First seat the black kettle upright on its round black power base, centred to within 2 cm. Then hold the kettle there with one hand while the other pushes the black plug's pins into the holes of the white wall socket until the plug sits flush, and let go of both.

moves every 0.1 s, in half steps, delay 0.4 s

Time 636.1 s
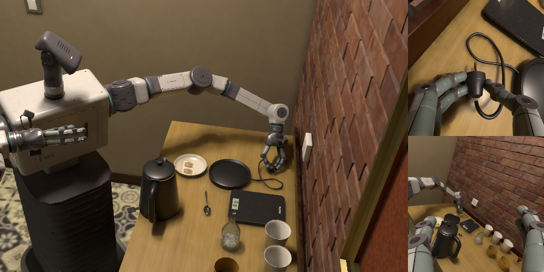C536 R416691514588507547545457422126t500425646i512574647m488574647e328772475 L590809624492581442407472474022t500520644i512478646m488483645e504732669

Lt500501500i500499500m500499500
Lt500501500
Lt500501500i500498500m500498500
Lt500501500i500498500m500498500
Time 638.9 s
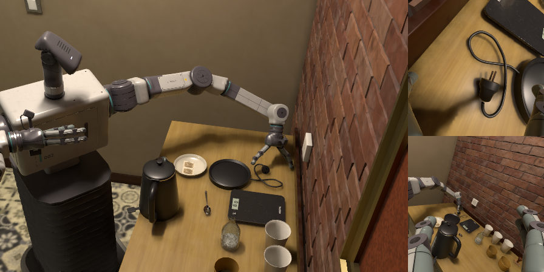C536 R416691514588507547545457422126t500425646i512574647m488574647e328772475 L590809624493581442407473474126t500594633i512408634m488395626e504732669

L497440520m500496498
L497442518m500494498
L497454514
L496472508
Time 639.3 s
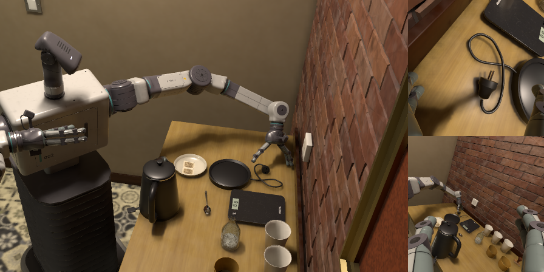C536 R416691514588507547545458422126t500425646i512574647m488574647e328772475 L590806625493581442407473474126t500594633i512408634m488413636e503732670

L496488502
hold
hold
hold
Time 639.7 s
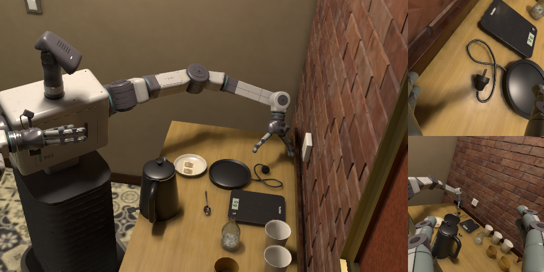C536 R416691514588507547545457422126t500425646i512574647m488574647e328772475 L590796629493581442407473474126t500594633i512408634m488407634e502732673

hold
L494496500
hold
L494494500
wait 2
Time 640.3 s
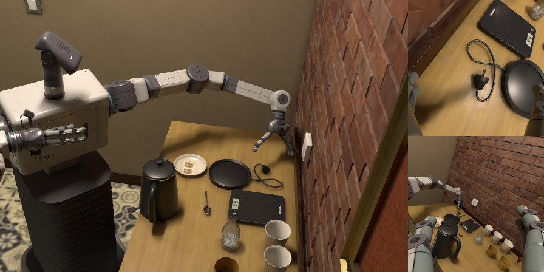C536 R416691514588507547545457422126t500425646i512574647m488574647e328772475 L590795629492581442407472474126t500594633i512408634m488407634e502732673

hold
R496492502 L496490500
R494480504e488478502 L496476500e502476496
R492462504498500498500e476456507 L496460500498500498500e502454496
R490446504e474442511 L494444500e502442496
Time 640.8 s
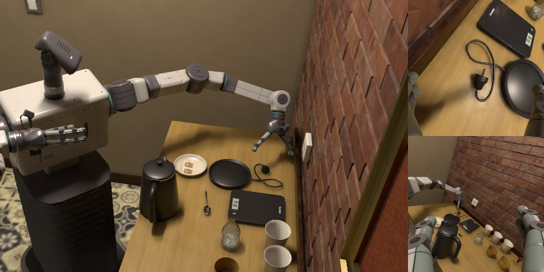C536 R416691514588507547545457422126t500425646i512574647m488574647e328772475 L590795629492581442407472474126t500594633i512408634m488407634e501733674

R492442504e480438509 L494438502e502444494
R498448500e486442509 L496442500e504448492
R500456496e488452510 L498454498e504454490
R500460496e488456512 L498458498e504460492
